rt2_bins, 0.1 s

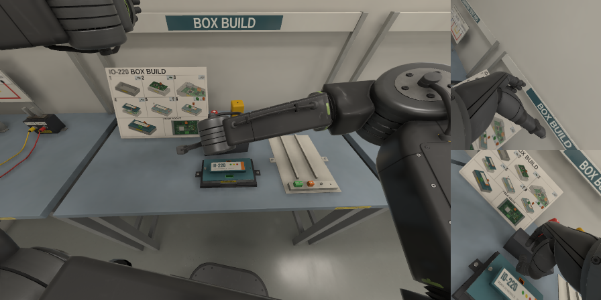R 462 129 133, 14 8 -99, 93 34 15, 8, tips 14 24 91, 15 55 91, 6 36 62, -8 34 56, -18 33 50. L 544 246 483, 93 -37 -1, -37 -93 4, 81, tips 13 10 103, 18 -89 104, 3 -89 105, -11 -90 102, -24 -88 86. Base. Camera 132 15 497, 66 11 -74, 17 -99 0

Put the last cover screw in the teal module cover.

0 133 118 148 130 121 129 229 128 128 128 128 128 128 128 128 128 128 128 128 128 128 128 128 128 128 128 128 128 0 128 128 128 128 128 128 128 128 128 128 128 128 128 128 128 128 128 128
